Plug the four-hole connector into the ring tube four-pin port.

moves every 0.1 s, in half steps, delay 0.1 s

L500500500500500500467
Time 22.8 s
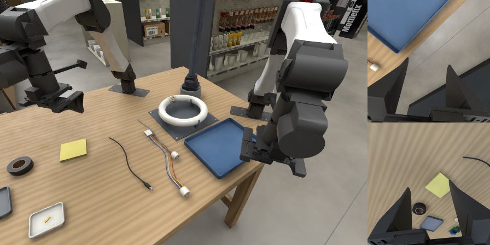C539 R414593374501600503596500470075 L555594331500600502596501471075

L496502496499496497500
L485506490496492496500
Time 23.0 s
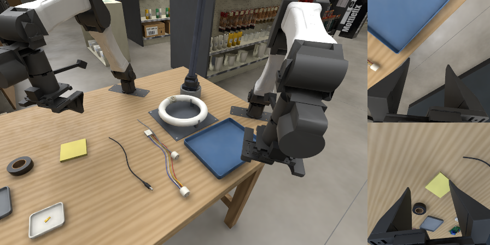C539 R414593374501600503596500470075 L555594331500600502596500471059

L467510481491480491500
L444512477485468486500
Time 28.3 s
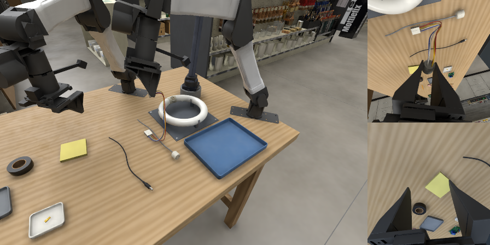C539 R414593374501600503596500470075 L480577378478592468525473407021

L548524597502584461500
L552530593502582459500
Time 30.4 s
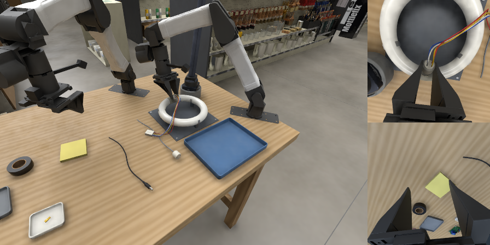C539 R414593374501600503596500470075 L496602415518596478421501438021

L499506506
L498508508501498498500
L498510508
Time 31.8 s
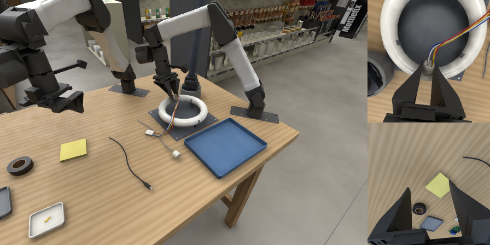C539 R414593374501600503596500470075 L496603416519596479422501438021

L455538547520500519500
L435550564527502527500
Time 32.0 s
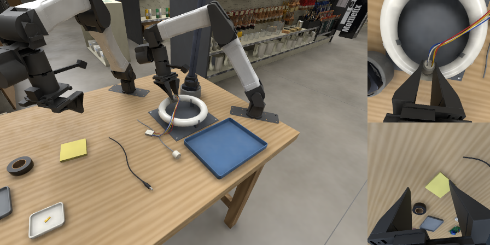C539 R414593374501600503596500470075 L495604417518596480422502438021

L415562587536504536500
L392572612547504545500
L367582639558506555500
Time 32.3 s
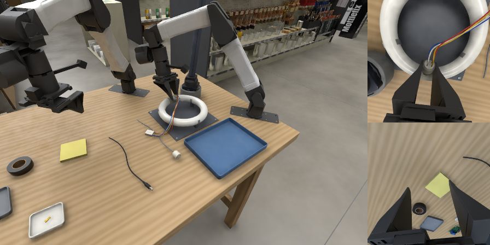C539 R414593374501600503596500470075 L495604417518596480422501438021

L347588661567510562500
L344586662567510564500
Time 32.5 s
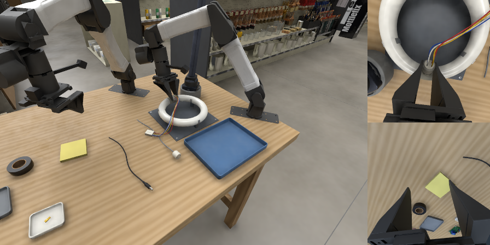C539 R414593374501600503596500470075 L495605418517597481422501437021

hold
L345584660
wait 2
L375572628553508551500
L404560595540504537500
L434544566527502527500
L464526536515500514500
L496504509502500501500
L522484486491500491500
L525482486492498489500
L525482486492498489500
hold
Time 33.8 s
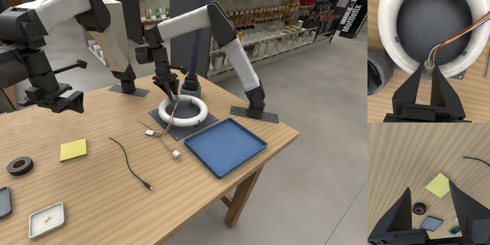C539 R414593374501600503596500470075 L495605417517596480422501438021

hold
L513492500497498496500
L503500508502498501500
L500502509
L501502507502498501500
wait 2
L501502507502498501519
hold
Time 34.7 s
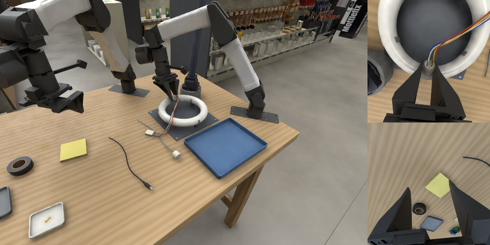C539 R414593374501600503596500470075 L495605417517596480422501438023

hold
hold
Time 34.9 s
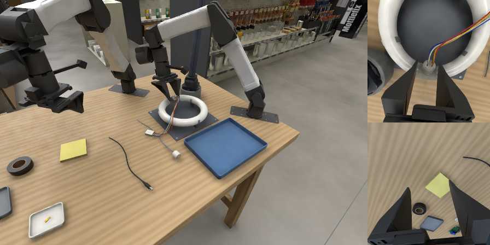C539 R414593374501600503596500470075 L495605417517596480422501438040

L499498506
L498490508503500504500
L496476507505500509500
L495458506505498516500
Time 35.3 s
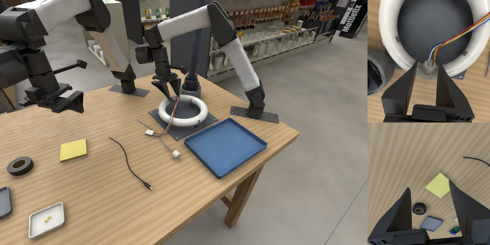C539 R414593374501600503596500470075 L495604417517597480422501438040

L493436505506498523500
L493418505507500530500
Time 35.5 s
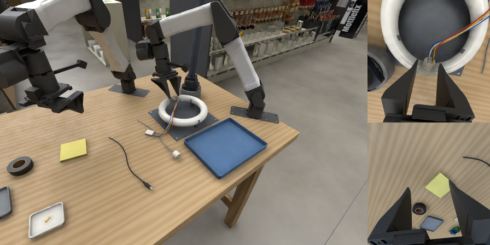C539 R414593374501600503596500470075 L495601417513597482422498437040

L493408505510500534500
L494404504509500536500
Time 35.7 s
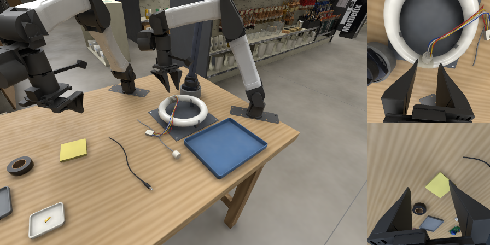C539 R414593374501600503596500470075 L494593417503599484423492437040

L497416505507500530500
L498436504506500523500
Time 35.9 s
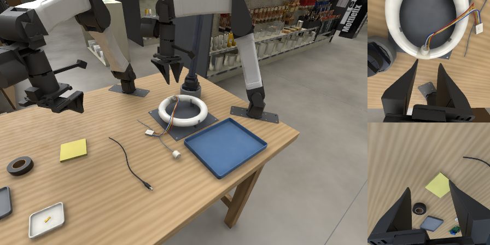C539 R414593374501600503596500470075 L494585418492599486424485437040

L499458502
L502476501503500508500
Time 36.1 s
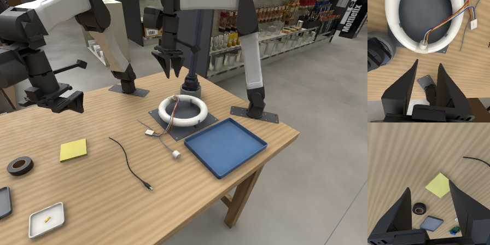C539 R414593374501600503596500470075 L494580418487598488425482436040

hold
L501488503
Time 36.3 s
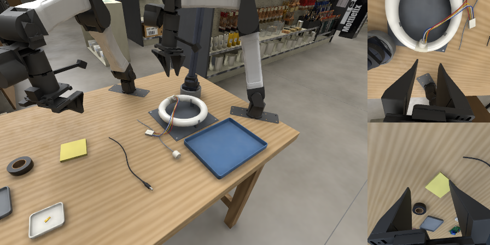C539 R414593374501600503596500470075 L494579418485598488425481436040

hold
hold
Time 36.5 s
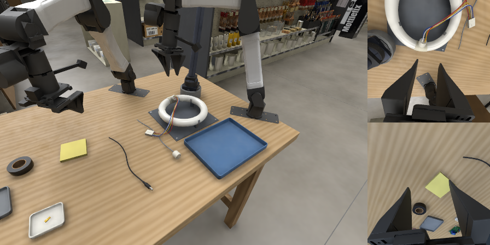C539 R414593374501600503596500470075 L494579418485598488425481436040

hold
hold
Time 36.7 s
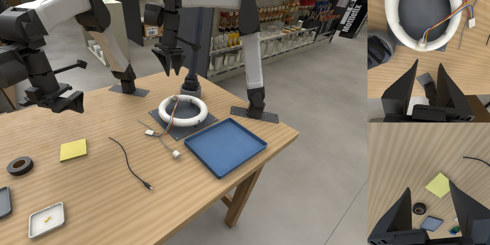C539 R414593374501600503596500470075 L494579418485598488425481436040

hold
hold
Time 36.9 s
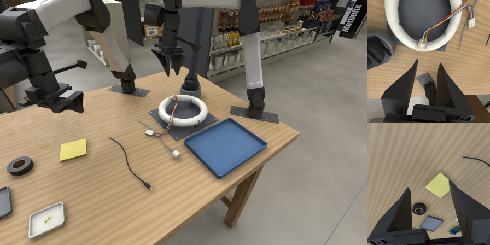C539 R414593374501600503596500470075 L494579418485598488425481436040

hold
hold
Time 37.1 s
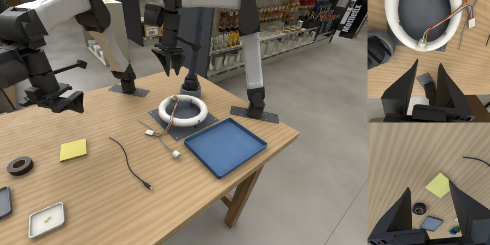C539 R414593374501600503596500470075 L494579418485598488425481436040

done
